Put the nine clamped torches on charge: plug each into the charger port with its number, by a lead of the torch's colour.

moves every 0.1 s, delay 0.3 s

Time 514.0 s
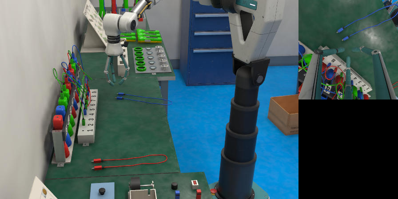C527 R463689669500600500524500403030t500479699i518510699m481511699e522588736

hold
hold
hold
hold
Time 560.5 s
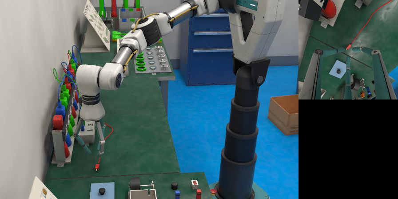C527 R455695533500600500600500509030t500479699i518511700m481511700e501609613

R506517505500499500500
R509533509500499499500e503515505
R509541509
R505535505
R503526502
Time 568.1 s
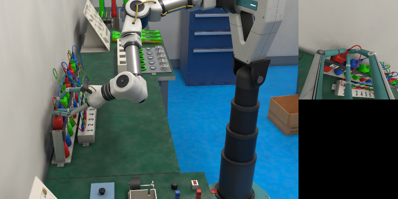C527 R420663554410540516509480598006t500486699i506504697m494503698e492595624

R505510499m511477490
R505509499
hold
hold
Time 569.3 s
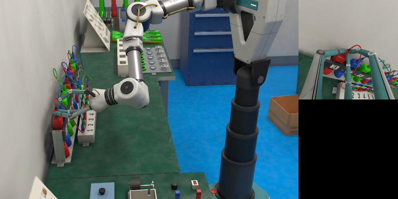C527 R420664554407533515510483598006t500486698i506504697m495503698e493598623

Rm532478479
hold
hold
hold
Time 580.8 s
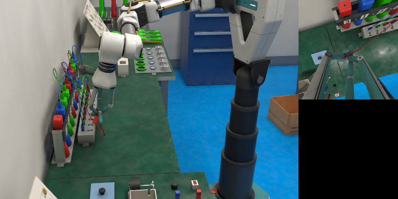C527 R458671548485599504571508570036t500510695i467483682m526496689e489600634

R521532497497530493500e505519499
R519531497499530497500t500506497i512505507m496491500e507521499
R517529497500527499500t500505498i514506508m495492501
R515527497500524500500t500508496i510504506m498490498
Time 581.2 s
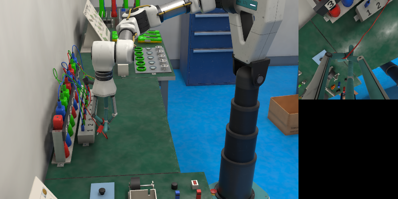C527 R465681546500600501590500544036t500510695i467483682m526496689e491606634

R513526498500519500500t500511494i507502504m502488495
R510523499500516500500t500514492i503500502m505486493
R507516499t500517491i501498500m508484491
Rt500519488i498497497m511483488
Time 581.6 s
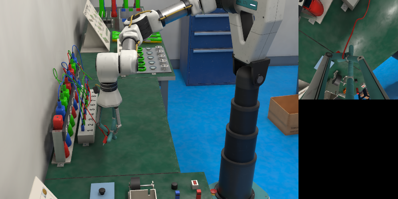C527 R470691545501600501598499517038t500511694i467483681m527496688e493613634

Rt500520487i497496496m512482487
Rt500519488i498497498m510483489
R502499500t500516491i502499502m506486493
Rt500509496i510504508m497490500
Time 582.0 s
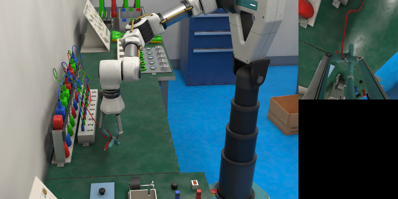C527 R471695545501600500600499509044t500513692i464482678m530494685e494615634

Rt500501500i518508513m489495506
Rt500505498i514505510m494492502
Rt500510495i509503506m499489497
Rt500513492i504500502m504487493
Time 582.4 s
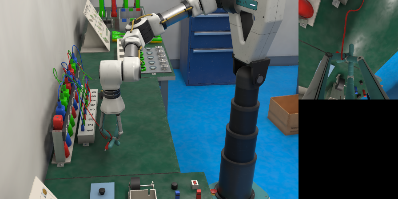C527 R472695545501600500600499509040t500512694i466482680m528495687e494615634

Rt500516491i501499500m507485491
Rt500519489i499497498m510483489
Rt500520489i498497498m511483489
hold
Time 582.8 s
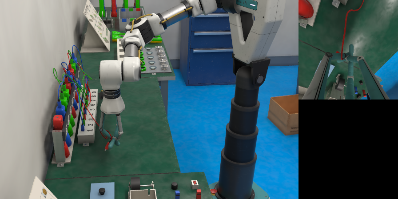C527 R472695545501600500600499509041t500512693i465482680m529494686e494615634

Rt500512494i507502506m501488497
Rt500504498i515506511m492493503
Rt500501500i518508513m489495505
Rt500506497i513505509m494492501
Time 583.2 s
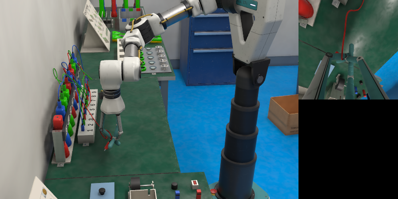C527 R471695545501600500600499509044t500513693i464482679m530494685e494615634

Rt500510495i508503505m501489497
Rt500514492i504500502m505486493
Rt500516491i501499500m508485491
Rt500519489i499497498m510483489
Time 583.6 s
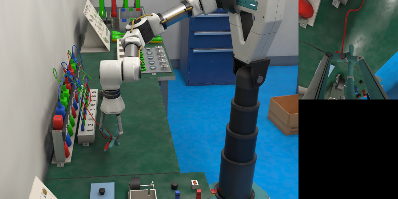C527 R471695545501600500600499509039t500512694i466483681m527495688e494615634

Rt500520488i498497497m511483488
hold
Rt500513492i506501504m503488495
Rt500506497i513505511m495492502
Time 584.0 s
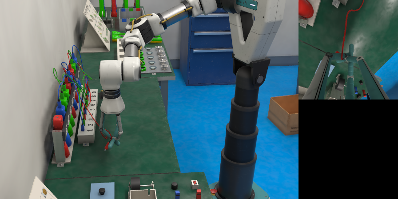C527 R471695545501600500600499509044t500513693i464481678m530494685e494615634

Rt500501500i518508514m489495506
Rt500504499i516507511m492494503
Rt500508496i510504506m498490498
Rt500512493i506502503m503488494
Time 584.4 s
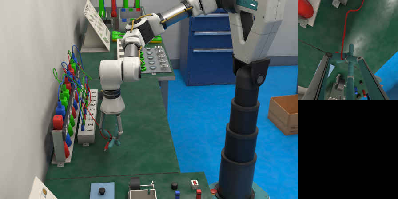C527 R471695545501600500600499509040t500511694i466482681m528495688e494615634

Rt500515491i503500501m506486492
Rt500517489i500498499m508484490
Rt500520488i498497498m511483488
R501505501
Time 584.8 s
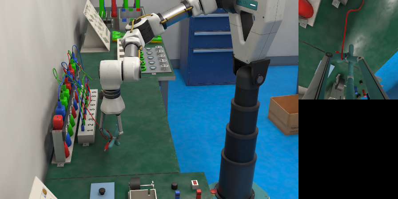C527 R471695545501600500600499509041t500512693i465482680m528495686e494615634

R501513502t500514492i505501504m503487495
R503523504t500506497i513505510m495492502
R505528504t500501500i519509513m489496506
R507529505t500505498i515506510m493493502
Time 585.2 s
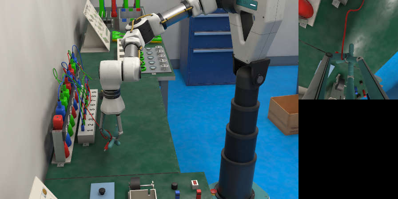C527 R471697546501600500600499509045t500513693i463481678m530493684e494616634

R507526506t500508496i511504507m498491499
R508519506t500498499i521510511m489497503
R508514506t500472505i539521517m462512511
R507507505t500457506i559532520m448523512
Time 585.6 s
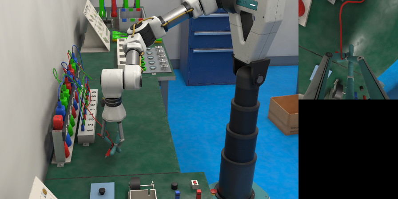C527 R473706547501600501600499509039t500512694i466482681m527495688e496620635

R506503504t500457503i558533513m449524507
R506500503t500474500i537522504m469513501
R507499502
R507499502
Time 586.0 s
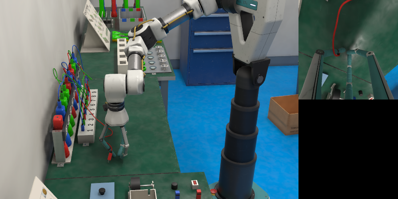C527 R475709549501600500600499509045t500467700i522512700m476517700e497622637

R507499502m499500500
R506498502
R506498502
R506498502
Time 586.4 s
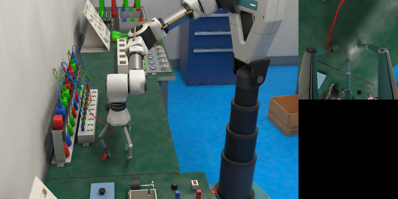C527 R476709550501600500600499509075t500456699i538522700m462522699e497623638

R506498502
R506498502
R506498502
R506498502
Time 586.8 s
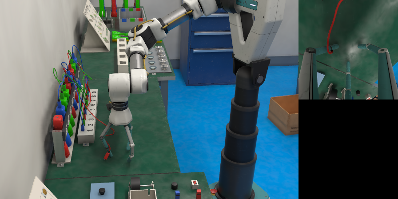C527 R478709550501600500600499509075t500456699i538522700m462522699e496623639

R506498502
R507498502
R507499502
R507499502
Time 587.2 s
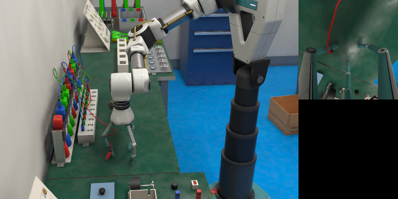C527 R479709551501600500600499509075t500456699i538522700m462522699e496623640

R506499502
R506498502
R506498502
R506498502
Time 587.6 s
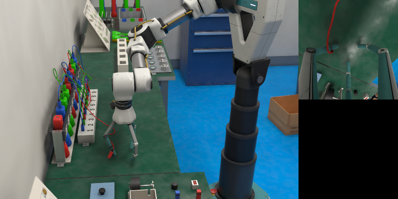C527 R481709552501600500600499509075t500456699i538522700m462522699e496624641

R506499503
R506499503
R507499503
hold
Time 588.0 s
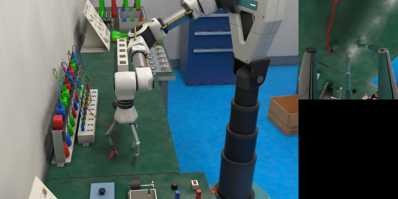C527 R483709553501600500600499509075t500456699i538522700m462522699e496624642

hold
hold
hold
hold
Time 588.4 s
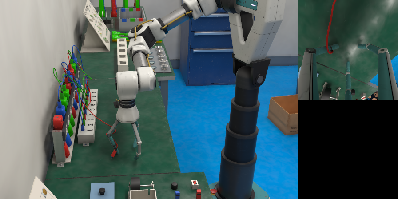C527 R484709553501600500600499509075t500456699i538522700m462522699e496625643

R498499500
R493499501
R488499503
R484499504
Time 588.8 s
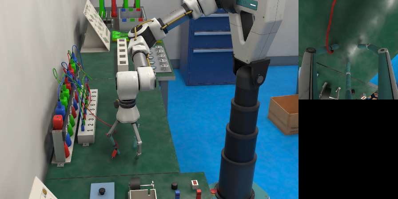C527 R484709553501600500600499509075t500456699i538522700m462522699e496625643

R482498503
R482497502
R486497501
R493498500
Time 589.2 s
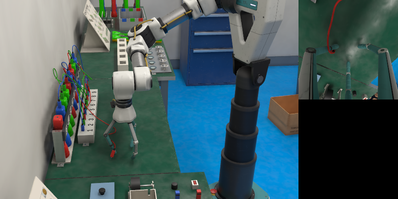C527 R479709555501600501600499509075t500456699i538522700m462522699e496624644

hold
hold
hold
R494498498
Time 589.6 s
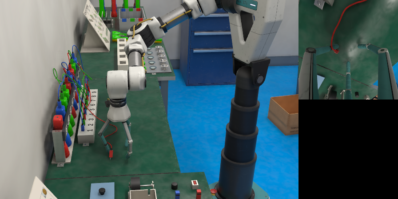C527 R476709555501600500600499509075t500456699i538522700m462522699e495623643

R487497496
R483493495
R484488495e496489491
R489479497
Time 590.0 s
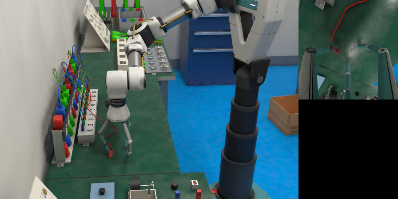C527 R474708555501600500600499509075t500456699i538522700m462522699e495622643

R494470498t500503500i497499500m502498500
R501462498t500508500i493496500m507496500
R507460498500500501500t500512500i489494500m510494500
R513465496502495506500t500512500i489494500m510494500
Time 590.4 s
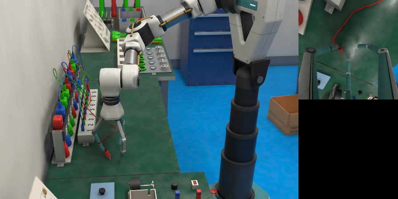C527 R469703553501600500600499509074t500457699i537521700m462522700e494619641

R519474495503489512500t500512500i489494500m510494500
R521483494505483518500t500511500i491494500m511494500
R520491494506479521500t500508498i489493497m511494497
R518497495508477523500t500501500i498499500m501499500
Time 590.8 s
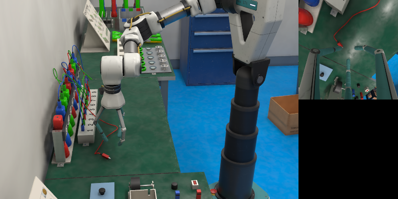C527 R472692552496600501599504513043t500473699i524514700m475514700e492615642

R516502495510477524500t500502500i496498499m503498499
R515504496511477524500t500514496i483491494m517490494
R515506495513478524500t500500501i502501501m500500501
R514509496514478524500
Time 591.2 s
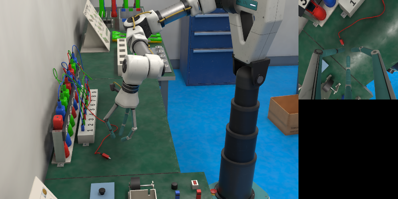C527 R476690551471596505590525537027t500479699i516509699m482510699e492613638

R512511497516479524500
R510513497517480524500t500498500
R507515498518481523500
R504518499517484520500
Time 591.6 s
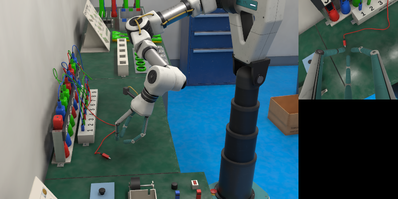C527 R478692550446584509569538561027t500480700i517510700m483510699e495614630

R500519500515488516500
R497518501510492511500
R496515501
R497510501
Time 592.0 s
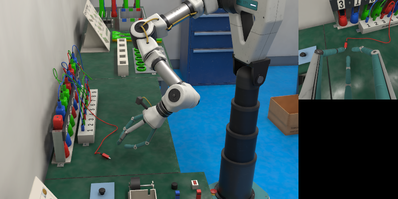C527 R478697550427567511547538580028t500479699i518510700m483510700e499616621

hold
hold
hold
hold
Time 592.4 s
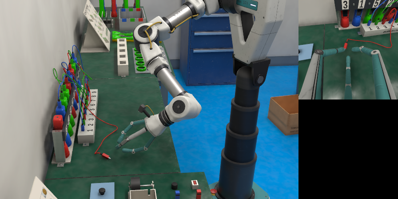C527 R476701550423562511542537583028t500479699i518510700m483510700e501617619

R496496500502499496500
R491493500503497492500
R486490500505495486500
R484490500507492480500
R482490500508490475500
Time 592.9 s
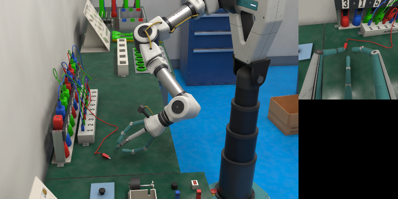C527 R475700550425565511542534584028t500479699i518510700m483510700e500616620

R482490499509487472500
R481491499508486470500
R480491499506485470500
R482493499504486472500
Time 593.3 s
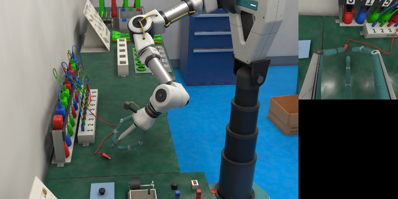C527 R470699551441580511540517590028t500479699i518510700m483510700e494608626

R483494499503487476500
R486496499502490482500
R488496499501492487500
R492497499
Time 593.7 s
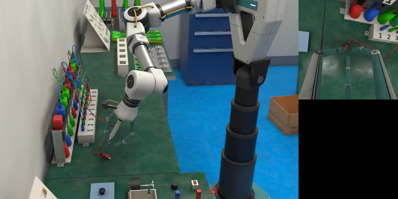C527 R466698551467594510528500596028t500479699i518510700m483510700e491602631

hold
hold
hold
R501499500500500500500
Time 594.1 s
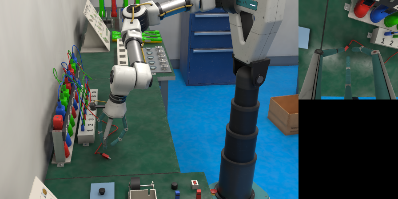C527 R463698550477597508521496598028t500479699i518510700m483510700e490601632

hold
R501501500
R500510501e501502497
R498520502501500501500e504509494
R497526502e505512494
R496526502
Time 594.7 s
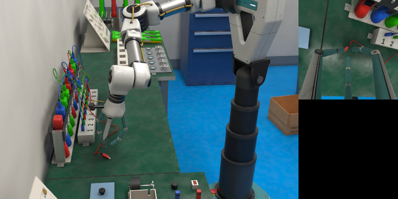C527 R463698550478597508521496598028t500479699i518510700m483510700e490601632

R496522502
R497517502500500501500
R498510501
R499506500t500502500i497498500m503499500
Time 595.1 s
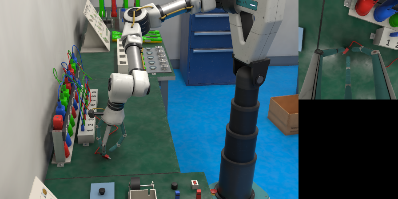C527 R461707551477597509521496598028t500479699i518510700m483510700e492604630

Rt500505500i495497500m505498500
Ri495497500m505497500
Rt500505500i495497500m504497500
Rt500505500i495497500m504497500
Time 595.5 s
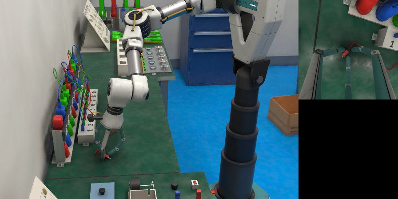C527 R460710551477597509521496598022t500482699i515509700m485509700e492606629

Rt500501500i495497500m504497500
Rt500499500i494496500m501500500
Ri494496499
Ri493496499
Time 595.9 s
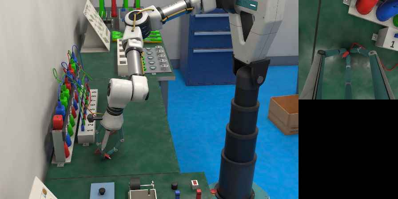C527 R460710551477597509521496598013t500485700i510506700m489506700e492606629

Rt500510496i488493494m512493495
Rt500520493i479487489m523486490
Rt500526489i473482483m529482484
Rt500525490
